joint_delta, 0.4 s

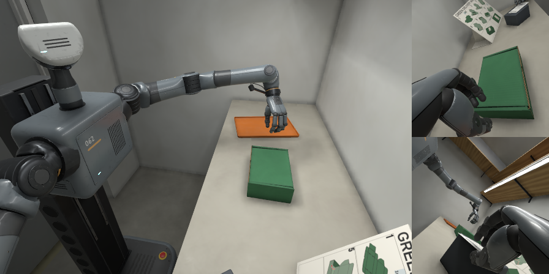R joints 12 68 -30 66 -14 90 66, 484 -350 932, 13 79 -60, 10 59 80, 17, tips 17 30 124, 25 64 124, 6 63 124, -14 63 121. L joints 72 64 -54 54 117 -83 -56, 668 369 1015, -7 -4 -100, -46 89 0, 31, tips 17 -23 123, 26 -70 125, 6 -70 125, -15 -70 121. Torso joints 621. Base. Camera 554 -488 1483, -18 83 -53, 98 19 -3

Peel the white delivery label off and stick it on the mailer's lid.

R500500500500500500500487t500507500i500494500m500492500r501490500 L500500500500500500500499t500500500i500500500m500500500r500500500 B500500500
